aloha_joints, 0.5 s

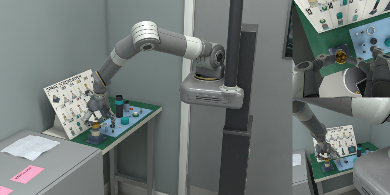R joints -59 67 -53 109 65 36 74, 612 89 93, 25 -20 -95, -51 -86 5, 29, tips 0 -28 158, 30 95 176, 0 24 161, -30 94 176. Torso joints 851. Base. Camera -199 1776 899, 29 -90 -34, -95 -30 0
[-1.032, 1.168, -0.933, 1.904, 1.139, 0.632, 1.299, 0.19, 0.000, -0.028, 0.158, 0.030, 0.095, 0.176, 0.000, 0.024, 0.161, -0.030, 0.094, 0.176, 0.851, 0.000, 0.000, 0.000]

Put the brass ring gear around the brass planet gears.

[-1.023, 1.179, -0.916, 1.898, 1.161, 0.617, 1.292, 0.09, 0.000, -0.022, 0.156, 0.030, 0.095, 0.176, 0.000, 0.015, 0.157, -0.030, 0.094, 0.176, 0.851, 0.000, 0.000, 0.000]
